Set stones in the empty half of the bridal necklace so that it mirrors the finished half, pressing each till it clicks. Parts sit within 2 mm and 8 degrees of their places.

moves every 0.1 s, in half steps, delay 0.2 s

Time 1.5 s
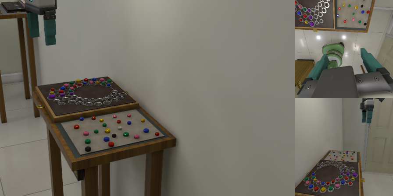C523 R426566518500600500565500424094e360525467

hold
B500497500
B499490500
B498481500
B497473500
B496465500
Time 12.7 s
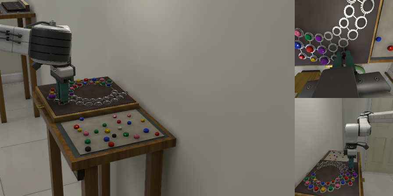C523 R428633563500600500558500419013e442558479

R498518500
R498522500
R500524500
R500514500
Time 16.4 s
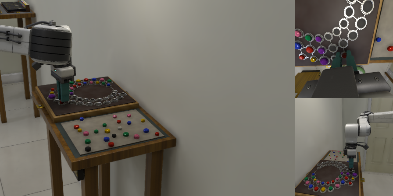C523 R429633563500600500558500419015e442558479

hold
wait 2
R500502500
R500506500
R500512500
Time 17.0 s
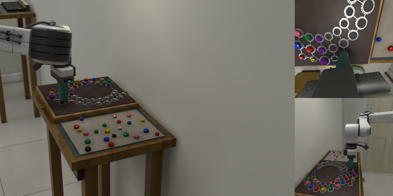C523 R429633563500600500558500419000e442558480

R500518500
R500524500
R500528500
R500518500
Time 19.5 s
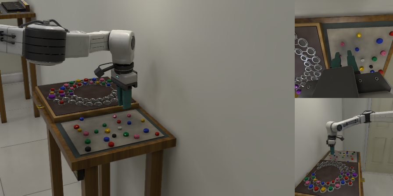C523 R488631548504600503558500419021e441556475

R544526491500500496500
R520522497
R506514500
R500506500
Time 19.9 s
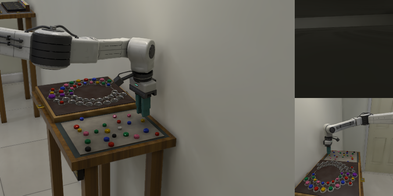C523 R503637544505600504558500419021e442561480

R500504500
hold
hold
hold
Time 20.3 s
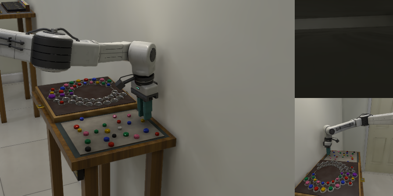C523 R504639544506600504558499419021e442563481

R498506500
R498512498
R498512498
R500506498
R500502500
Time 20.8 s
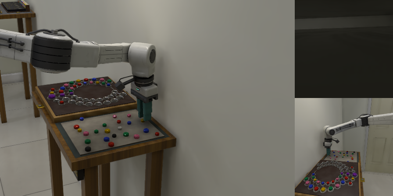C523 R504640544506600504558499419021e442564481

hold
R498500500500500500479
hold
hold
hold
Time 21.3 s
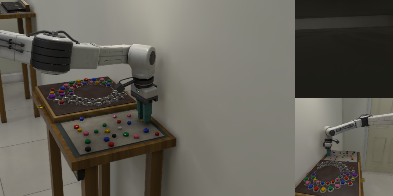C523 R503641544506600504558500419021e442564481

hold
hold
R500496500
R500488500
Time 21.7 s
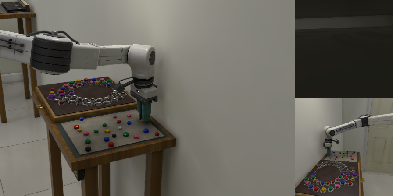C523 R503641544506600504558500419012e442564481

R498476500
R482468505e500474492
R460464513500500502500
R433468522
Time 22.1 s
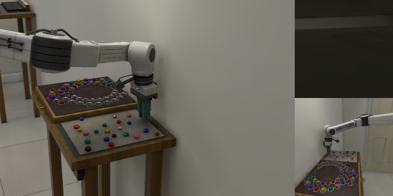C523 R502637545506600504558499419012e442561480

R413474527500500502500
R403480529498500502500e491480476
R399484531498500504500
R399490531
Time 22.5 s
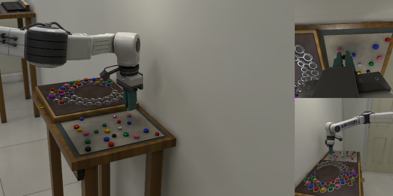C523 R488632549505600503558500419012e441558475

R399492531500500504500e498488496
R399492531498500504500
R399494531
R401496531
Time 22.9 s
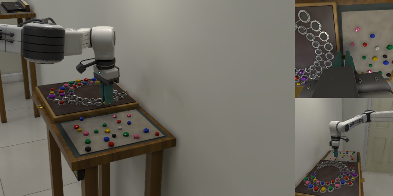C523 R467630555504600502558500419012e440555473

R401498531498500502500e509498522
R399500531498500504500e511496526
R401500531
R407504529
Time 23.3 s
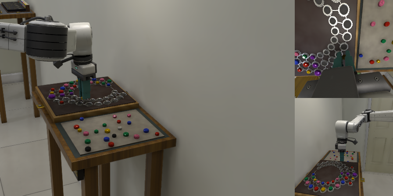C523 R446629562503600501558499419012e441554476

R415506527498500502500
R431510520498500504500
R450512514
R474512507
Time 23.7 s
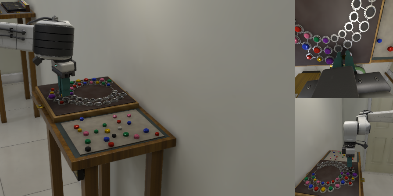C523 R427630568501600500558499419012e443556483

R492512502
hold
hold
hold
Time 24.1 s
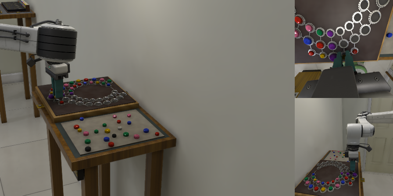C523 R422633569500600500558500419012e444559487

R500506500
R500512500
R500516500e500506506
R500520500e500508506
R500524500e500514504
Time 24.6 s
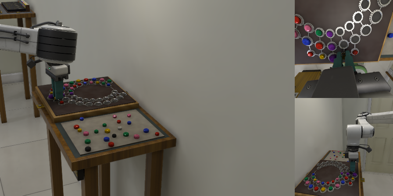C523 R422634569500600500558500419012e444560487

R500528500e500516500
R500516500e500510500
R500502500
R500498500
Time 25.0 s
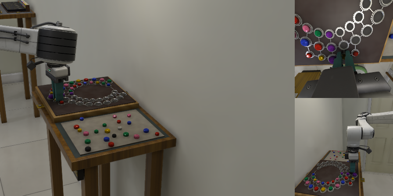C523 R422635569500600500558500419012e444560488

R500496500
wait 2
R500496500500500500510
R500496500500500500505
hold
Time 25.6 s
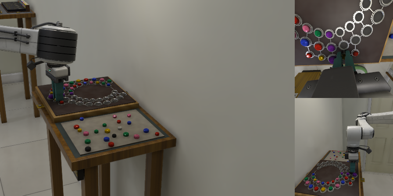C523 R422635569500600500558500419012e444560487

hold
hold
hold
R500494500
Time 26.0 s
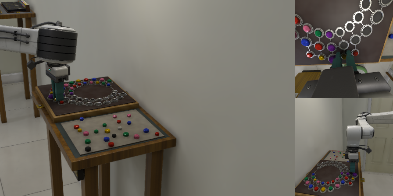C523 R422635569500600500558500419017e444560487

R500484500
R508478490
R523478471
R542484451500502500508
R558490432e471478421
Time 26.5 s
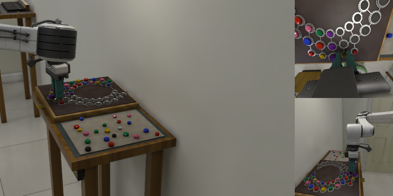C523 R423632568500600500558500419017e444558486

R565494420500502500500e465478415
R569494418500504500500e461484415
R571496418e459488421
R569504416e460490433
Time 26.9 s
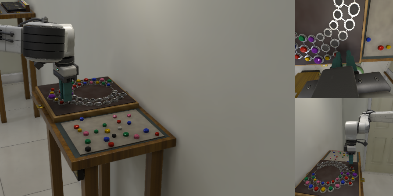C523 R434630555500600500557500418020e439554471

R571502416500502500500
R571502416
R571506416498502498500
R569506418498504498500e469494461
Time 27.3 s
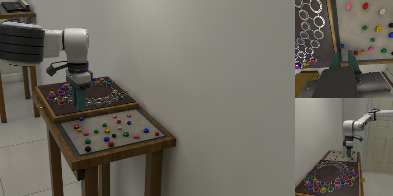C523 R449630538500600500556501417025e430551456

R569508418e473494469
R571510418500502500500e475502471
R567514420500502500500e481508479
R562518426e490510488
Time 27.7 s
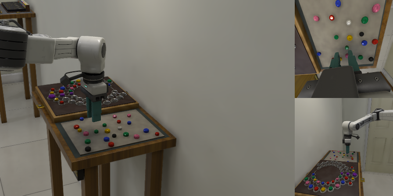C523 R464631520500600500554500416025e424551448

R552522438500502498500
R539524457500502498500
R521524475
R508518490
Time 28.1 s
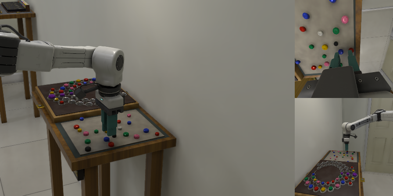C523 R477635505500600500553500415025e421553444

R502510498
hold
hold
hold
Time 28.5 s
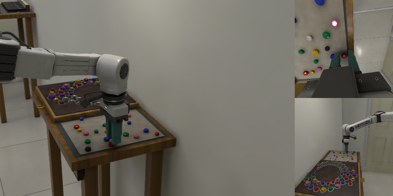C523 R480639502500600500553500415025e421556444

R498506500
R496512500
R496512500
R498506500
R500504500
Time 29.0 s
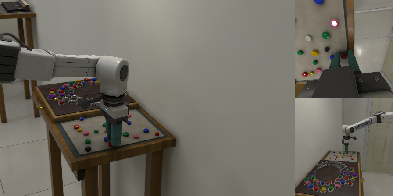C523 R480640502500600500553500415025e421557444

hold
R500500500500500500475
hold
hold
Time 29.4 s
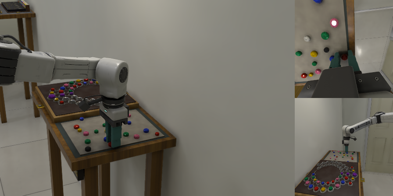C523 R480642502500600500553500415025e421558444

hold
hold
hold
hold
hold
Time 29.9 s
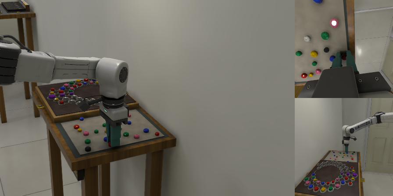C523 R480642502500600500553500415017e421558444

R500492500
R500482500
R492472508
R483466525e502472504
R468466547
R452470570
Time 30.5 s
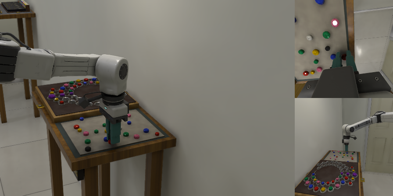C523 R479638502500600500553500415016e420556444

R445474582
R441482586
R439488588e529492533
R439490590e535490545
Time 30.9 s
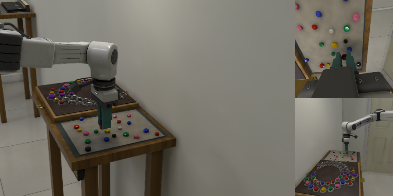C523 R470632515501600500553500415016e423552446

R439492590
R439496588
R441494588
R441496588e540504569
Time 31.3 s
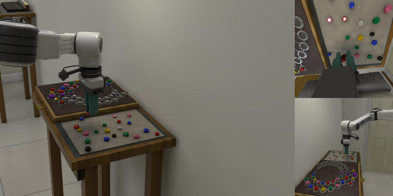C523 R457630534500600500553500415016e430551455

R439498588
R439500588
R441504584
R445504580e529512583
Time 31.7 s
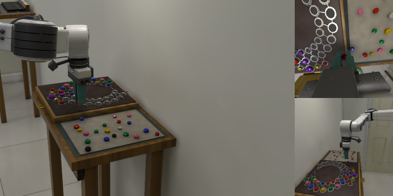C523 R445629552501600500553500415016e438552469

R454508568e522508573
R466510551
R479512531
R490514514
